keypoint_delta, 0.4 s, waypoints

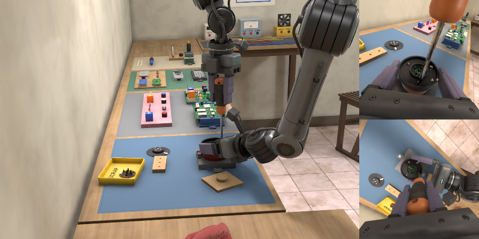R 99 345 1137, -1 100 -2, 80 -1 -61, 33. L 87 487 1152, -48 31 82, 86 0 51, 81. Base. Camera 544, -1 33 94, 100 4 0

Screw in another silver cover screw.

R499494500508499484495500513 L501500500492500495507500504
